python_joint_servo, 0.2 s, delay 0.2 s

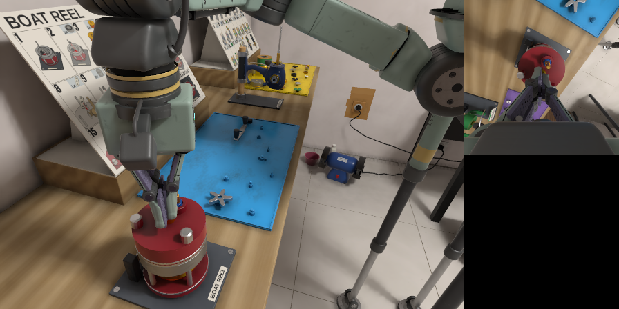R joints 18 110 -87 92 -69 92 -25, 681 268 145, 0 0 -100, -98 -18 0, 0. Torso joints 618. Camera 586 512 387, 5 -84 -55, -100 -6 1
arm.servo_j([0.314, 1.927, -1.513, 1.607, -1.212, 1.614, -0.438])
arm.gripper.move(0.000)
torso.move(0.618)

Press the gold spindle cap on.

arm.servo_j([0.315, 1.920, -1.521, 1.614, -1.220, 1.605, -0.435])
